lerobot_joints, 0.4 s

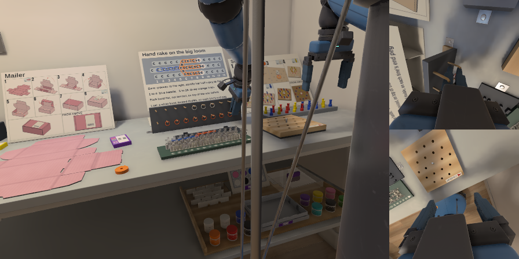R joints -5 -2 119 -1 -109 5, 435 -187 164, 14 0 -99, 0 -100 0, 94. L joints -23 40 32 -22 -56 -42, 679 42 52, 40 17 -90, -87 -24 -43, 10. Torso joints 755. Base. Camera -223 172 250, 96 4 -28, 2 -100 -8
{"right_j1.pos": -5.2, "right_j2.pos": -2.1, "right_j3.pos": 118.7, "right_j4.pos": -0.9, "right_j5.pos": -108.6, "right_j6.pos": 4.6, "right_grip.pos": 100, "left_j1.pos": -22.6, "left_j2.pos": 40.0, "left_j3.pos": 32.3, "left_j4.pos": -21.9, "left_j5.pos": -55.9, "left_j6.pos": -41.5, "left_grip.pos": 10, "t1.pos": 755.1, "forward.pos": 0.0, "left.pos": 0.0, "turn_left.pos": 0.0}

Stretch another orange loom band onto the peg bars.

{"right_j1.pos": -5.2, "right_j2.pos": -2.1, "right_j3.pos": 118.6, "right_j4.pos": -0.9, "right_j5.pos": -108.5, "right_j6.pos": 4.6, "right_grip.pos": 100, "left_j1.pos": -22.6, "left_j2.pos": 40.6, "left_j3.pos": 31.0, "left_j4.pos": -22.2, "left_j5.pos": -55.7, "left_j6.pos": -41.4, "left_grip.pos": 10, "t1.pos": 755.3, "forward.pos": -0.1, "left.pos": 0.0, "turn_left.pos": -0.1}
